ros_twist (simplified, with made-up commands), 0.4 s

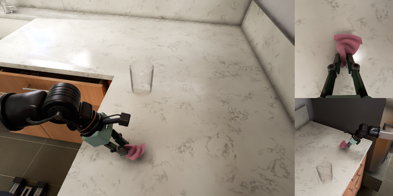R 866 270 1029, 51 6 -86, 12 -99 0, 16. Camera 967 39 1504, -9 69 -72, 99 15 2

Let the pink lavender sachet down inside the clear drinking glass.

twist: {linear: {x: -0.012, y: 0.097, z: 0.182}, angular: {x: -0.01, y: 0.16, z: 0.00}}
gripper: {position: 0.010}
